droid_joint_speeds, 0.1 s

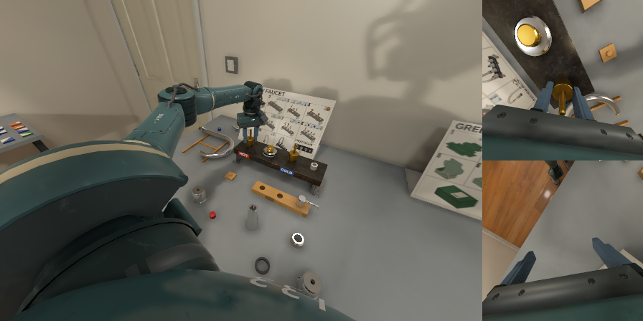R joints 138 55 -112 95 -62 106 -117, 418 -308 394, 0 1 -100, 42 91 1, 110. L joints 89 54 -96 53 -86 84 -119, 546 497 127, 0 0 -100, -89 46 0, 36. Torso joints 455. Base. Head 47 40. Camera 87 62 533, 52 56 -64, 73 -68 0

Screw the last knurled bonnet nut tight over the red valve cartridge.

[-0.01, -0.01, 0.00, -0.01, 0.00, 0.00, 0.00, 0.00, -0.01, -0.03, 0.02, -0.07, -0.01, 0.00, -0.43, 0.74, 0.000, 0.000, 0.000, 0.00, 0.00, 0.00]
